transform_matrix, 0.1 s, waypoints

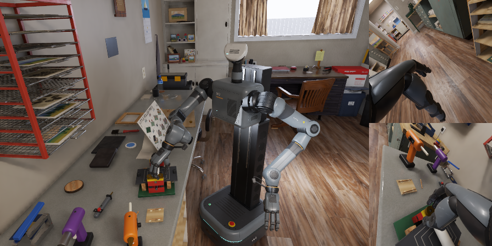R 630 66 867, 0 0 -100, 100 3 0, 31, tips 17 23 124, 26 71 124, 6 71 125, -13 40 67. L 241 434 634, 0 0 -100, -71 -70 0, 96, tips 17 13 122, 29 -106 123, 6 -107 125, -18 -107 121. Base. Camera 1056 926 1568, -51 -76 -41, -82 57 -4
right matrix: -0.034 0.999 0.005 0.630 0.999 0.034 -0.004 0.066 -0.004 0.005 -1.000 0.867; gripper: 0.031; thumb: 0.017 0.023 0.124; index: 0.026 0.071 0.124; middle: 0.006 0.071 0.125; ring: -0.013 0.040 0.067
left matrix: 0.703 -0.711 -0.001 0.241 -0.711 -0.703 -0.005 0.434 0.002 0.004 -1.000 0.634; gripper: 0.096; thumb: 0.017 0.013 0.122; index: 0.029 -0.106 0.123; middle: 0.006 -0.107 0.125; ring: -0.018 -0.107 0.121
base: 0.000 0.000 0.000

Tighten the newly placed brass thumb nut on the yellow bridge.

right matrix: -0.592 0.806 0.002 0.630 0.806 0.592 0.003 0.066 0.001 0.003 -1.000 0.867; gripper: 0.032; thumb: 0.017 0.022 0.124; index: 0.025 0.071 0.124; middle: 0.006 0.072 0.125; ring: -0.013 0.041 0.067
left matrix: 0.703 -0.711 -0.002 0.241 -0.711 -0.703 -0.004 0.435 0.002 0.004 -1.000 0.633
